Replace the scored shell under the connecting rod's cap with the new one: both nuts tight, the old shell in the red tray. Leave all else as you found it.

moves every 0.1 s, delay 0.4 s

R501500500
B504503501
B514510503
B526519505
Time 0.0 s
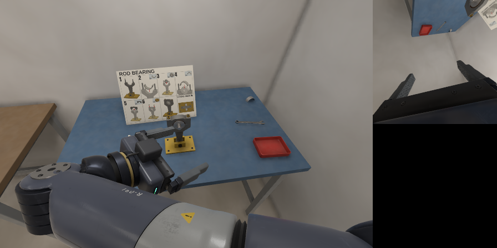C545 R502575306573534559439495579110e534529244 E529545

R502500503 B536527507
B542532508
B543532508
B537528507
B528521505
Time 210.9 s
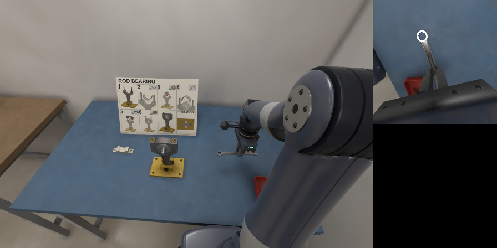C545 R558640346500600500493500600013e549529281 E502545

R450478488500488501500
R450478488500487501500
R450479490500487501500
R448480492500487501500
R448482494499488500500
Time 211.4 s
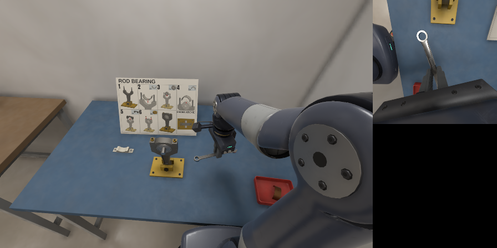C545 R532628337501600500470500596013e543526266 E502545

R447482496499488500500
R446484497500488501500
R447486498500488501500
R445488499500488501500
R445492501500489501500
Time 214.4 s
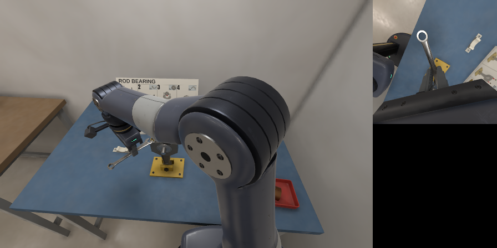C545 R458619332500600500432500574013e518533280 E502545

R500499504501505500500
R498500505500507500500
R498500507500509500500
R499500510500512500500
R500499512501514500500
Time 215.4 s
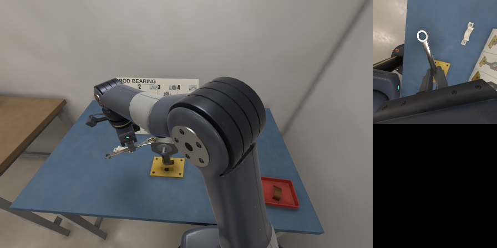C545 R455620338499600499457501590013e515535285 E502545

hold
R501499499
hold
hold
hold
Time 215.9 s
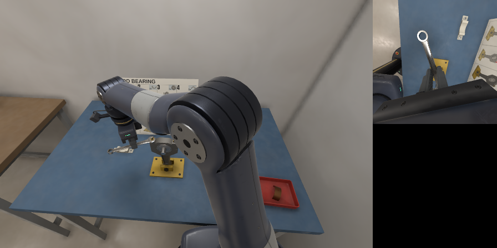C545 R457620341500600500464500593013e514536286 E502545

R500499502500505500500
R499499505500509500500
R499499507500513500500
R498499510501517501500
R499500511501519500500
R499500512500520500500
R500500512500520500500
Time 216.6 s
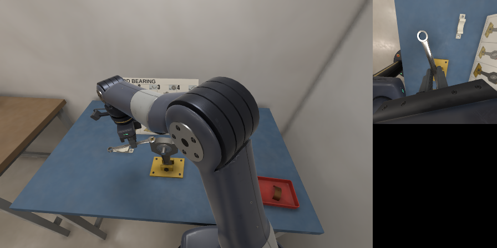C545 R456620342500600499472501596013e514536286 E502545

R501500513501520500500
R502500512501519500500
R503500513501520500500
R504500513501521500500
R505500513501521500500
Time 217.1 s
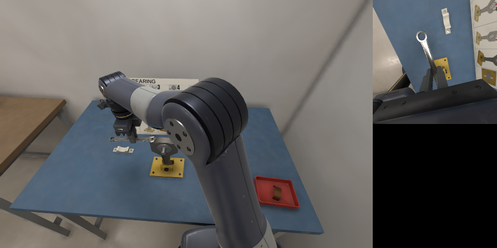C545 R455620348500600499506501600013e512539290 E502545

R506500513501520500500
R507500513501521500500
R508500513501521500500
R509500512501521500500
R510500512502521500500
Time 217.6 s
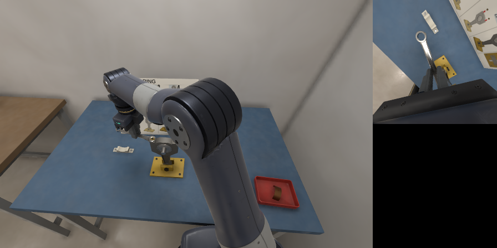C545 R456620354500600499540501592013e511540294 E502545

R511500511502521499500
R512500511501522499500
R513500511501522499500
R514500510501522499500
R514500509501522499500
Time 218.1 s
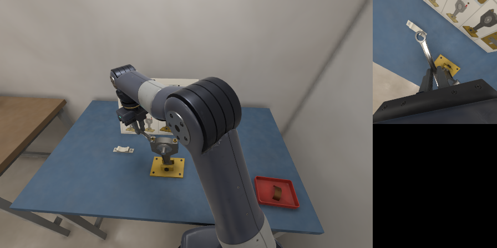C545 R459620359499600499569501573013e512542296 E502545

R514500508501518499500
R512500506501514498500
R510500505
R508500504501505498500
hold
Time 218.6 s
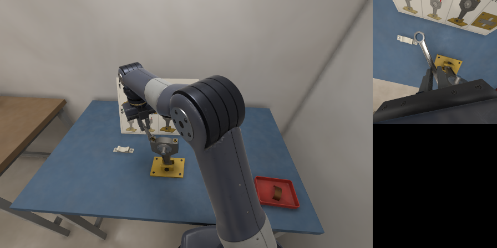C545 R464620363499600499589502545014e514542298 E502545

hold
R504500502501498499500
R501500500501493499500
R499500499501491499500
R498500498501492499500
R498499500501494499500
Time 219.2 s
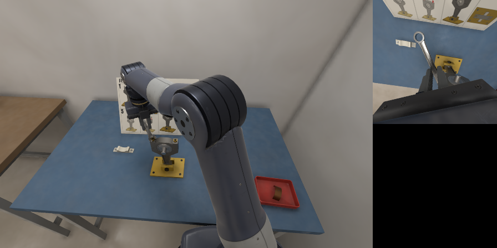C545 R465620363499600499592502539014e515542298 E502545

R497499502
R496499505
R495500506
R494499507
R494499506
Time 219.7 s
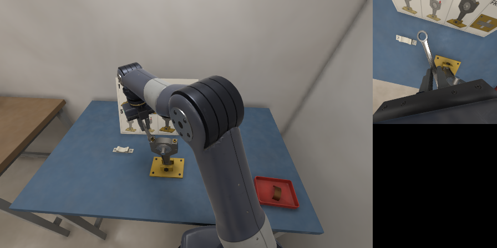C545 R463620363500600500587500550013e513542298 E502545

R495497504
R497493503
R500486501500501501500
R505480500500502501500
R518478500500508500500
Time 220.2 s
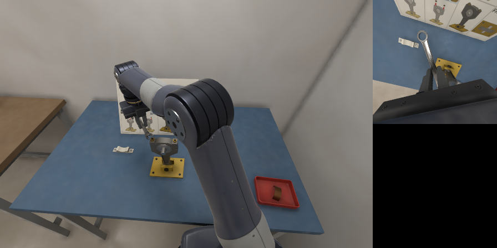C545 R460620366500600500586500551013e510545301 E502545

R531482500500514500500
R544490500500518500500
R551499500500521500500
R548506499500519499500
R540510499500514499500
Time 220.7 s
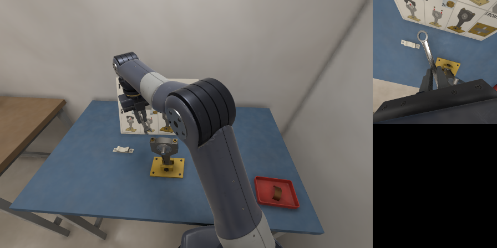C545 R462613367500600500589500546013e512544300 E502545

R526510500500508500500
R516509500
R509507499
R505504499
R502502499
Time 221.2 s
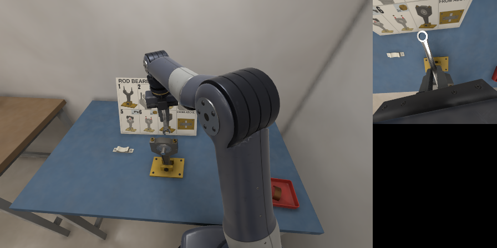C545 R485613368500600500599500515013e524537295 E502545

R501501499
hold
hold
hold
R504503499500504500500
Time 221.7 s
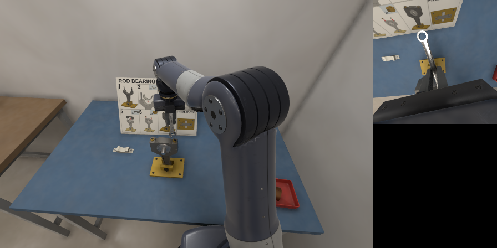C545 R490617368500600500599500512013e526536295 E502545

R507506500501508500500
R508505500501508500500
R508504499500507500500
R506502498500505500500
R504500496500504500500
R504499496500504500500
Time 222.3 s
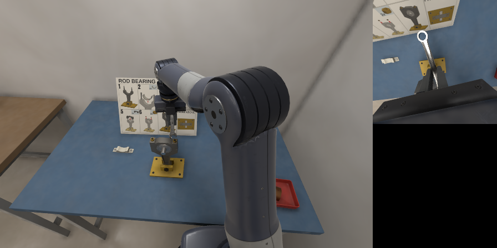C545 R491619368500600500600500506013e526536295 E502545

R506499497500505500500
R507499498500507500500
R508498497500509500500
R510499495500512500500
R511499492500514499500
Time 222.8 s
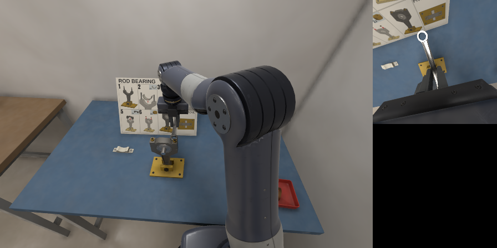C545 R493620367500600500600500496013e527535294 E502545

R510499490499512499500
R506499491499508499500
R503499494
R501499497500501500500
hold
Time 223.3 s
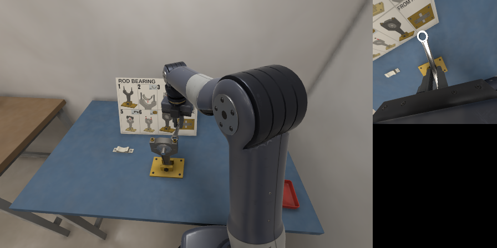C545 R498620366500600501597500477013e529534292 E502545

hold
R503499499500504500500
R506499498500509500500
R508499496500514500500
R510499495500517500500
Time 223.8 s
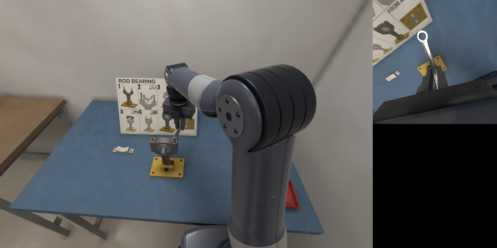C545 R499620364501600500595500469013e530533290 E502545

R511499493501519500500
R511499492500520500500
R511499491500520499500
R511498491500520499500
R510498490499520499500
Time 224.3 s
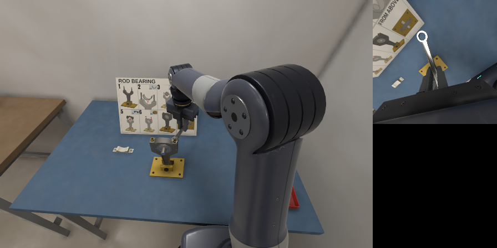C545 R502620362500600500587500450013e532532289 E502545

R509498489499520500500
R509499488499520500500
R508499488499520500500
R508498487499520499500
R507498486499521499500
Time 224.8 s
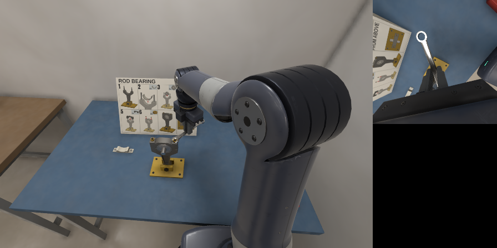C545 R507620359500600501564501423013e534531285 E502545

R506498485499521500500
R505498485499521500500
R504499485499521499500
R504499484499521499500
R503499484499521500500
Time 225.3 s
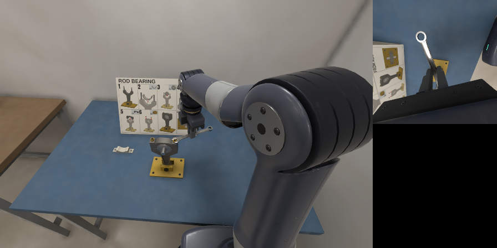C545 R510620353501600501533501406013e536529280 E502545

R502499483499521500500
R500498483498521499500
R500498483498521499500
R499498485498518500500
R499499487498514500500
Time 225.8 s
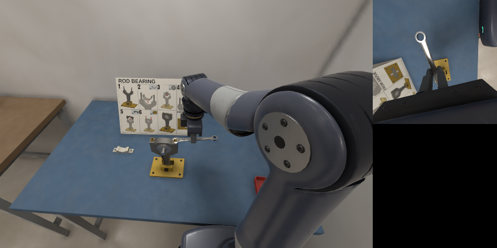C545 R512620348500600502499502400013e538527275 E502545

hold
R499499493498505500500
hold
hold
R500499496498498500500
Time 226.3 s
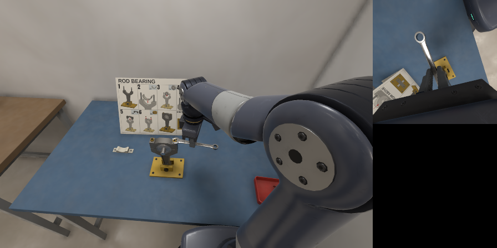C545 R511620343501600502472502404014e539527270 E502545

R501499499498493501500
R501499501498492501500
R501499503499493500500
R502499502500495500500
R505499501
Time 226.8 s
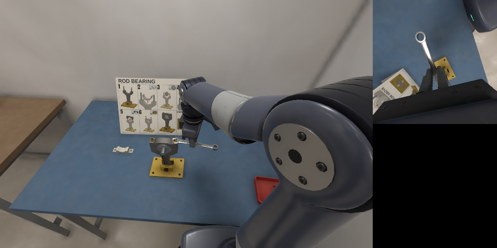C545 R511620343501600501475501403013e539527271 E502545

R508499500
R510499500
R511499500
R511499501
R509497501
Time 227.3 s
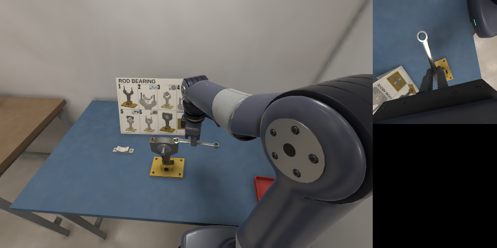C545 R513620345501600500483500401013e539527273 E502545

R506494500
R504489500
R505486501500499500500
R514489503500495500500
R524497506500490500500
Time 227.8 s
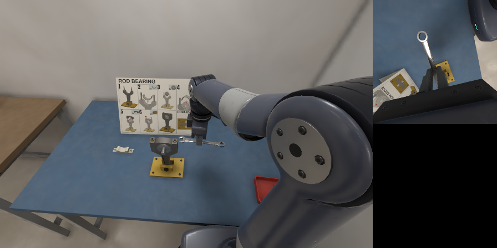C545 R518619345501600500483500401013e540527272 E502545

R532506508500479500500
R535512509499468500500
R535515509499463500500
R533516509500461501500
R532516508500460501500
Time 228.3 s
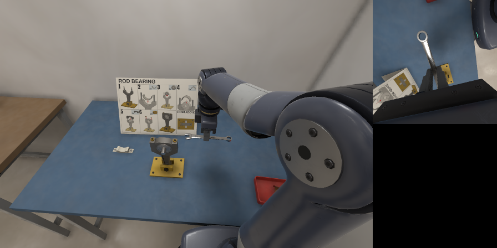C545 R525616347501600500495500400013e542526270 E502545

R531517508500459500500
R531518508500459500500
R531518508500459500500
R531519508501459501500
R531520507500459501500
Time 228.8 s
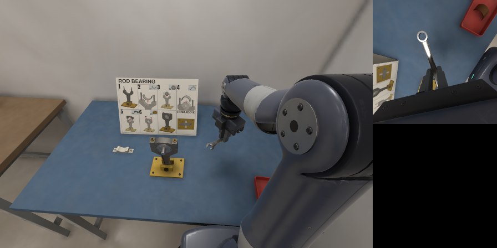C545 R543624352500600500561500421013e544527276 E502545

R530519507500460500500
R530519508501459500500
R530520508501459500500
R530521507500459500500
R529521507500460500500
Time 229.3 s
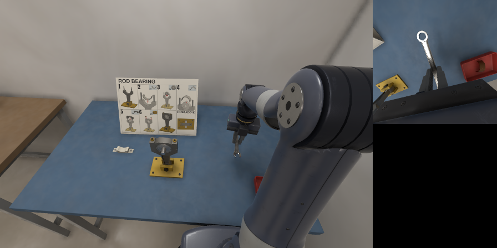C545 R560635357500600500599500485013e549530286 E502545

R528521507501460500500
R528522507501460500500
R528523507500460500500
R531527508500462500500
R531531508501467500500
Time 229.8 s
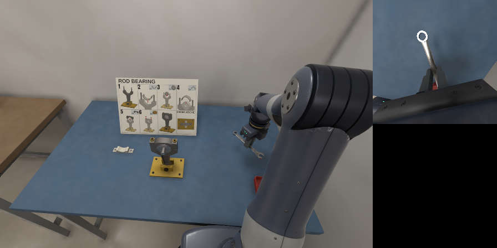C545 R576646361500600500582501557013e556535296 E502545

R526532506501479500500
R519530504500491500500
R510523502500497500500
R503515500
R500507499
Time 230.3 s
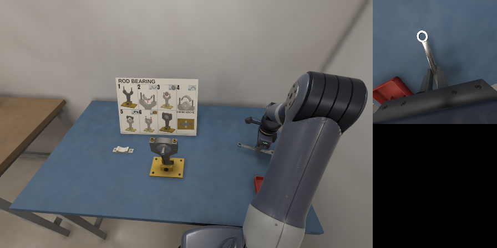C545 R587663368499600500530500595013e562546310 E502545

R499503499
R499502499
hold
R499502499500500500500
hold
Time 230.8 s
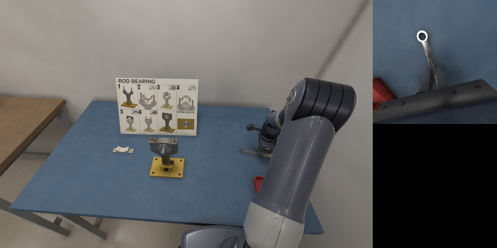C545 R591673369499600500525500597013e567553316 E502545

hold
R500499500500500500500
hold
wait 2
R500500499500500500513
hold
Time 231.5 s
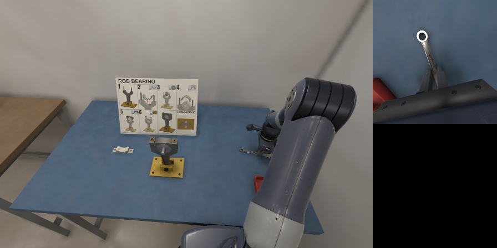C545 R591672369500600501525500597013e567553316 E502545

hold
hold
R500499499
R499493498
R499484498501500500540
R498475496507500497540
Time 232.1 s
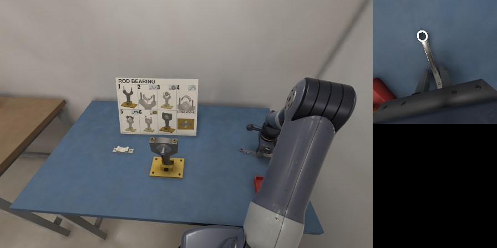C545 R591673369500600500525500597026e567553316 E502545

R497469493513500494540
R496464490517500492540
R496465490518500491533
R496466489517500492500
R495467489515500493500
R496473490510500496500
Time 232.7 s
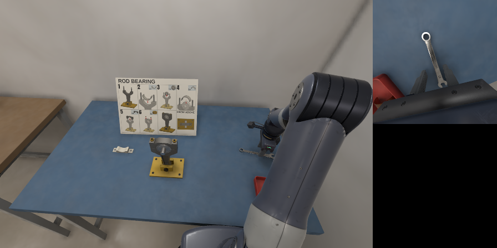C545 R590663367504599511525489596046e563545307 E502545

R496482492
R498490495
R499496496
R499499497
hold
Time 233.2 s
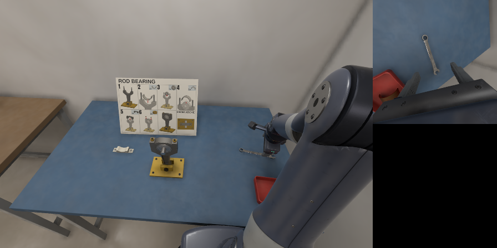C545 R592643360517591538521459589079e558530284 E502545

hold
hold
hold
hold
R500500500
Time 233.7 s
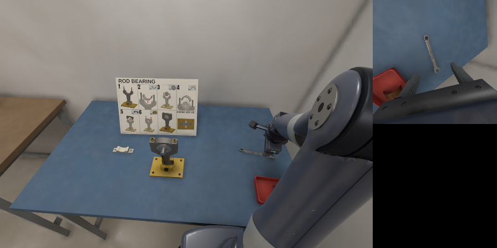C545 R591641358517591538521459589079e556529280 E502545

hold
hold
hold
hold
hold
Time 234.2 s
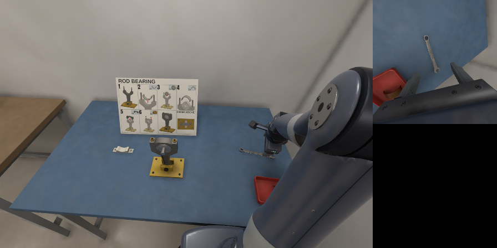C545 R591641358517591538521459589079e556529280 E502545

hold
hold
hold
hold
hold
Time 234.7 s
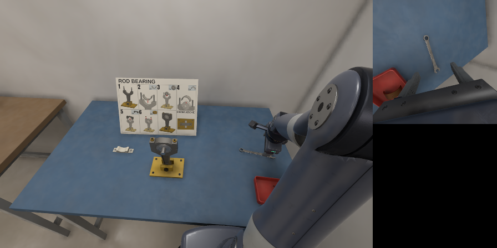C545 R591641358517591538521459589079e556529280 E502545

done
